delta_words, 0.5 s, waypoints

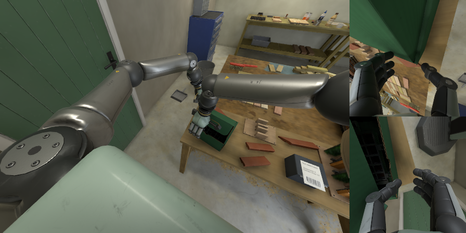R 126 549 344, -6 100 -5, -64 -8 -76, 25, tips 0 -23 145, 23 20 147, 0 20 147, -23 20 147. L 213 538 543, 48 88 -7, -69 42 58, 60, tips 0 40 145, 23 -38 147, 0 -38 147, -23 -38 147. Base. Camera 670, 0 78 63, 100 0 0

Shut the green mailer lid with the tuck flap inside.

R left 3 down 20 near 4 tipaway 0 close 1t500501500i500500500m500500500r500500500 L left 6 down 14 near 7 cw 1 open 1i500503499m500499500r500500500 B500500500
